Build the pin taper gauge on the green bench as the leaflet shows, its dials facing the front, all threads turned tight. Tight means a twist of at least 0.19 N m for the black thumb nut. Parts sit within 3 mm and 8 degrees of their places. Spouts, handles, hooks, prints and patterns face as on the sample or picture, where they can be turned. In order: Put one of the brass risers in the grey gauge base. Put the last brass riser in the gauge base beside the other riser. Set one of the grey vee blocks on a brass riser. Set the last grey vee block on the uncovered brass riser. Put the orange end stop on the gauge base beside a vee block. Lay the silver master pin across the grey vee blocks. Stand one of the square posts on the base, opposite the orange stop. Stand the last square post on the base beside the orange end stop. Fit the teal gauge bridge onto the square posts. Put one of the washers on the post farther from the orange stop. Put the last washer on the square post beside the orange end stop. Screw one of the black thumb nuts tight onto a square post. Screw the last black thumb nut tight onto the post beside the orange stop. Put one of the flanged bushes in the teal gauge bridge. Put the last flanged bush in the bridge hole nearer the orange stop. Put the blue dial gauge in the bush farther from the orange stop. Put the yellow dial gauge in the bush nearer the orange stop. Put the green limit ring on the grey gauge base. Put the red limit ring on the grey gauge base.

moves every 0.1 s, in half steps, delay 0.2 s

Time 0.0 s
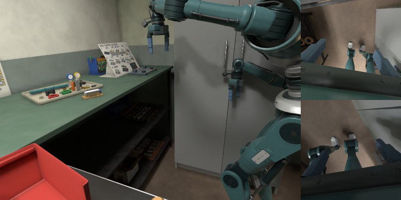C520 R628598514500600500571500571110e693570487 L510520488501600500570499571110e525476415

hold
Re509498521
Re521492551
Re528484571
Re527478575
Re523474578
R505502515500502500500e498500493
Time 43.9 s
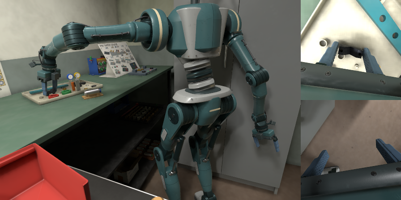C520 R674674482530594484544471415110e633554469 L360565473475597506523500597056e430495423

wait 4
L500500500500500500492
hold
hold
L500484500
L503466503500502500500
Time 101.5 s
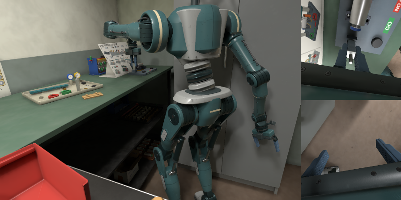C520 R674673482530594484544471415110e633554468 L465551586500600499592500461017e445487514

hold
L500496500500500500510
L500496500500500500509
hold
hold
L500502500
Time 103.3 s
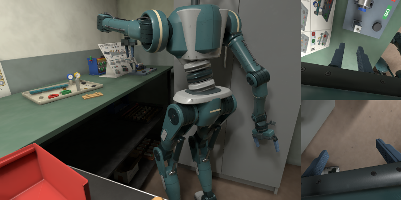C520 R674673482530594484544471415110e633554468 L455532571500600499596499471029e436478501

L438502411500480500500
L440502412498482499500
L439502414498482499500e471506405
L439502414500480500500
L438502411500480500500
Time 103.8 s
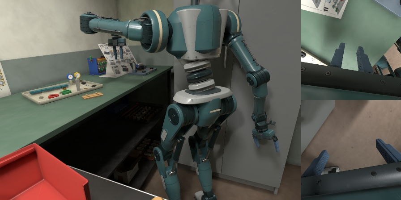C520 R674673482530594484544471415110e633554468 L438533547500600500599500489029e425480476

L438502411498482499500
L439502414498482499500
L439502414499480502500
L439502414499480502500
L439502414500482500500
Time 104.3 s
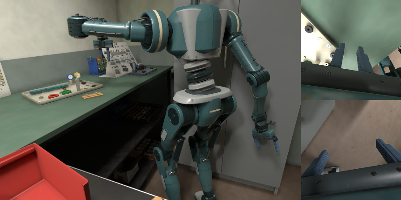C520 R674674482530594484544471415110e633554468 L423533525500600500600500505029e422486451

L439502414500482500500
L438502411498482499500
L439504414498480499500
L439508414500480500500
L440512417499482502500
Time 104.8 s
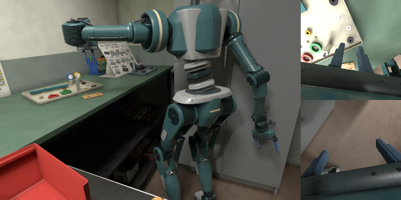C520 R674673482530594484544471415110e633554468 L405534499501600500597499525029e427493431

L450518429499484502500e522522461
L463524447500488500500e515518474
L479522472e510514487
L493518491e502502494
Le500498500
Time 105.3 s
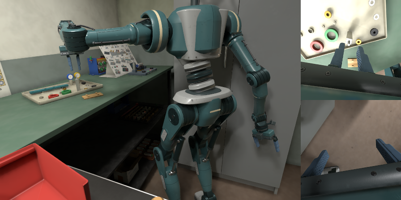C520 R674673482530594484544471415110e633554468 L395539484501600500594499535029e432498421

L500504500
hold
L500500500
L500502500
L502512501
L502526501
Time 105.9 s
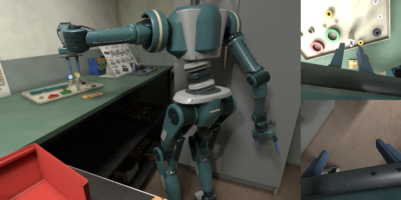C520 R674674482530594484544471415110e633554468 L395540484500600500594500535029e432498420

L500542500
L500552500
L500550500
L500542500
L500526500
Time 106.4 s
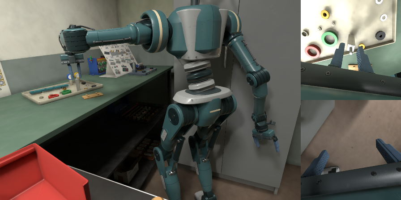C520 R674673482530594484544471415110e633554468 L395551484500600500594500535029e432498420

L500514500
hold
hold
L500500500500498500480
hold
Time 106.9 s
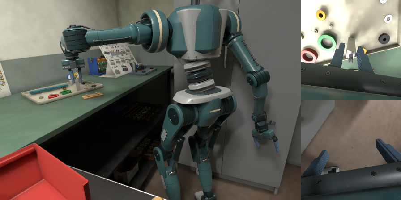C520 R674674482530594484544471415110e633554468 L395555484500600500594500535029e432498419

L500500500500500500500
hold
hold
hold
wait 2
L500484500
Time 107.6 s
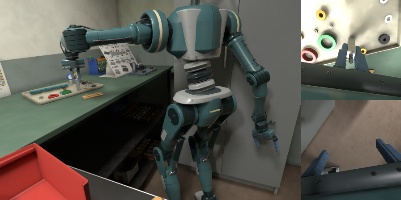C520 R674674482530594484544471415110e633554468 L395555484500600500594500535017e432498419

L503466503
L514452525500504500500
L528448550500508500500
L539456571500510500500
L546470585500510500500
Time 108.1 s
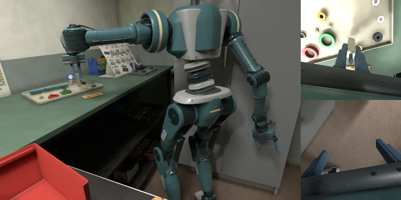C520 R674673482530594484544471415110e633554468 L399545491500600500595500532017e431497423

L551480591500512500500
L553484594500512500500
L553486594500512500500e482468574
L552488593500512500500
L550486592502512501500
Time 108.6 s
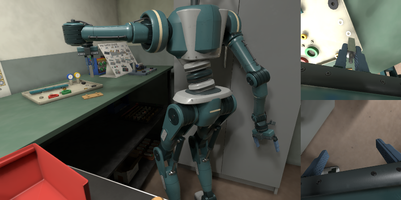C520 R674673482530594484544471415110e633554468 L413540517500600499598500521017e424490441

L552488591500512500500
L552486593500512500500
L552486593500512500500
L548488585502512501500e510478583
L542490574502510501500e514480574
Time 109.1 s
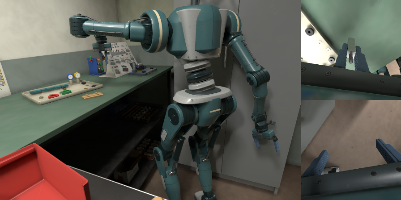C520 R674673482530594484544471415110e633554468 L427537542500600499600500510017e423483465

L531492553500508500500e513486554
L519494533
L509496516
hold
hold
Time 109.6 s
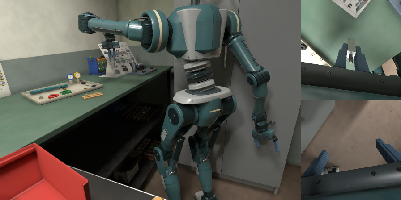C520 R674673482530594484544471415110e633554468 L433536553500600499600500505017e425480479

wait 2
B500500499
B503502489
B509504472
B514506455
B517507445
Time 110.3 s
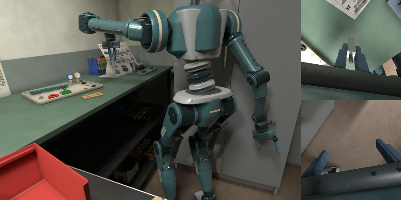C520 R673674480530594483542471414110e632554466 L434535556500600499600500503017e424480484

B517507444
B515506451
B510505466
B504502485
hold
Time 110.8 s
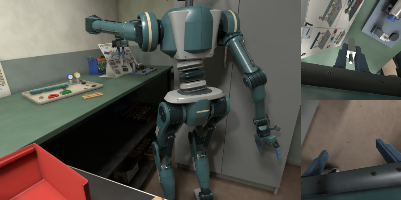C520 R666673464526594478525471408110e623554459 L446536584500600499599500484017e423480515

hold
hold
hold
L509498510500502500500
L521496523500504500500
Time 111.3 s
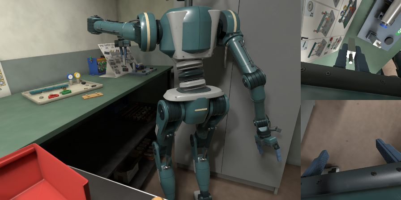C520 R666673463526594478524471407110e623554458 L447536586500600499598500483017e423480515

L536494540500506500500
L548490553500508500500
L556490560500510500500
L560490566502512501500
L561490569502512501500e563490563
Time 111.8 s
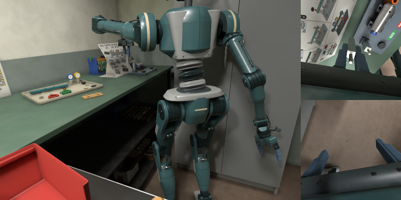C520 R666673463526594478524471407110e623554458 L455534596500600499597500477017e431479528

L563490570500510500500
L561494569501510498500
L562502567503512499500
L558518566502512501500
L552534559502510501500
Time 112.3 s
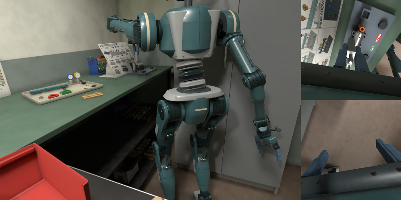C520 R666673463526594478524471407110e623554458 L473533616501600499594499466017e451479545

L534546539
L514548518
L502534507500502500500
L499516502
hold
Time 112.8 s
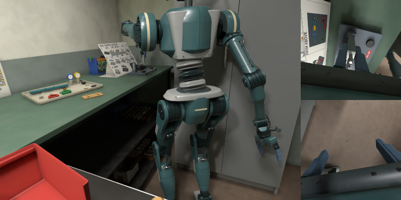C520 R666673463526594478524471407110e623554458 L481544625500600500592500461017e464486552

hold
hold
hold
L500500500
L501504498500498500500
L501506498
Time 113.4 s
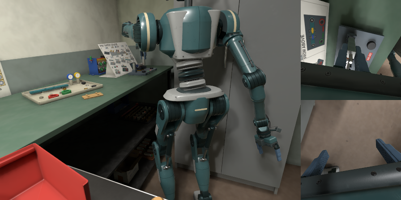C520 R666674463526594478524471407110e623554458 L481544625500600500592500461017e464487552

L501508498
L501510498
L500512500
L500510500
L500510500
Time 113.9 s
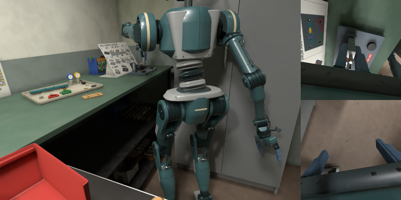C520 R666674463526594478524471407110e623554458 L481547625500600500592500462017e464488552

L500512500e502498501
L500516500500500500500
L500518500
L500522500
L500524500
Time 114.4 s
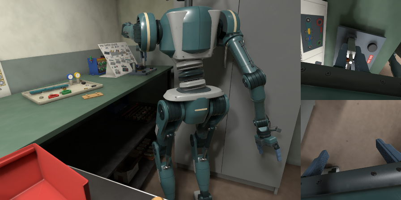C520 R666674463526594478524471407110e623554458 L482548625500600500592500462017e464488552

L500524500
L500524500
L500524500
L500524500
L500524500
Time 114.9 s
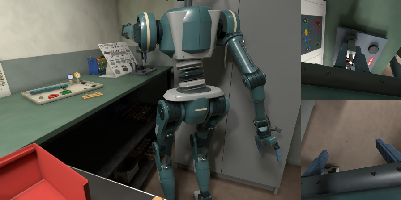C520 R666674463526594478524471407110e623554458 L482551625500600500592500462017e464490553

L500528500
L500532500
L499502502
hold
hold
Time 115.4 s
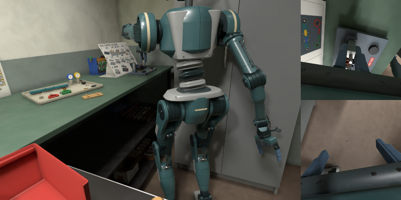C520 R666674463526594478524471407110e623554458 L482551625500600500592500462017e464490553

hold
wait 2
L500500500
L500496500
hold
hold
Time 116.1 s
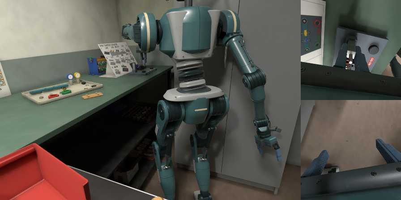C520 R666673463526594478524471407110e623554458 L481551625500600500592500462017e464490553

L500498500500500500510
L500498500500500500508
hold
hold
hold
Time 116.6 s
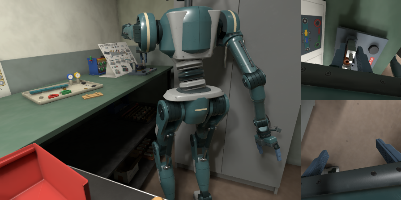C520 R666673463526594478524471407110e623554458 L481551625500600500592500462025e464490553

hold
L500484500
L500464500
L501438498
L495424492500500500515
L473436466500502500500
L449458437500506500500e408462449
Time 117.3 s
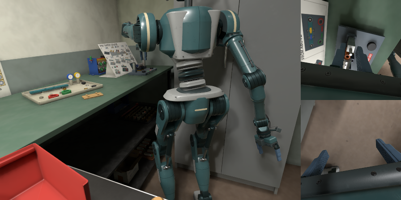C520 R666674463526594478524471407110e623554458 L482541625500600500592500462025e463484552

L437482420500506500500
L435496414500506500500
L435504414500508500500
L432508415498508499500
L431508417498506499500e430504421
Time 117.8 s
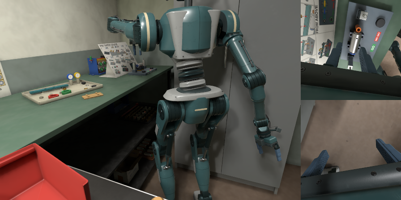C520 R666674463526594478524471407110e623554458 L467533607500600501590500457040e438479534

L431508417498506499500e438504418
L431508419498506499500e445508416
L428508420500508500500
L428508420500508500500
L430508421498506499500
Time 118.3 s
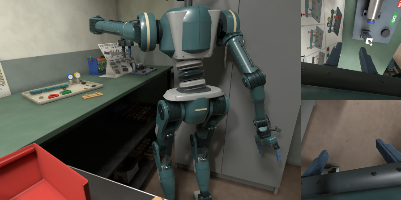C520 R666673463526594478524471407110e623554458 L449535584500600501587500452040e421481511

L427508422497506501500
L427508424497506501500
L427506424500506500500
L426506426500508500500
L424508425500508500500
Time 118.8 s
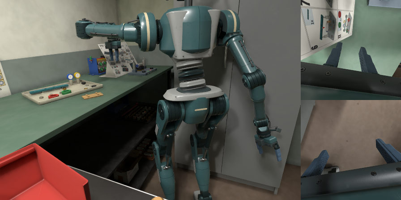C520 R666674463526594478524471407110e623554459 L427537560500600500584500446040e413488487

L425508428498506499500
L423508427498506499500
L423506429499506502500
L423506429500506500500
L420508430500506500500e513522451
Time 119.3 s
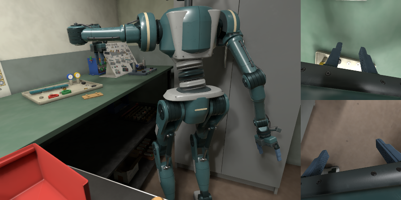C520 R666673463526594478524471407110e623554459 L406539540501600500580500440040e414494466

L420508430500508500500e512522458
L419508432499508502500e511520466
L418506434499506502500
L418508434498506499500
L418508434500506500500
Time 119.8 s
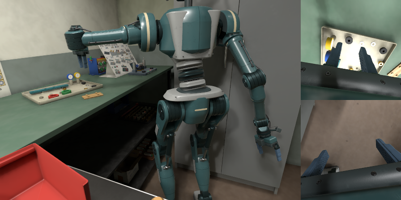C520 R666674463526594478524471407110e623554458 L384541521501600500576500435040e417499455

L416508435499506502500
L415510437499508502500
L416516439500508500500
L419528443500506500500
L426542447499506502500
